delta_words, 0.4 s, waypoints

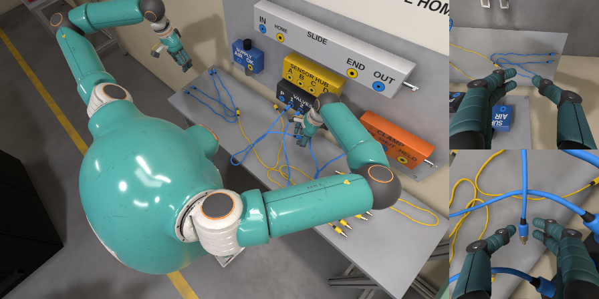R 183 815 500, -19 97 15, 17 -11 98, 27, tips 0 -22 146, 12 22 147, -12 21 147. L -245 617 740, 9 99 9, -68 0 73, 25, tips 0 22 145, 12 -20 147, -12 -20 147. Base. Camera 1675, -11 86 49, 99 13 0

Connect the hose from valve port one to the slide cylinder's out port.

R left 1 close 11t500505500i500494500m500495500 L right 0 open 1t500499500i500500500m500500500 B500500500
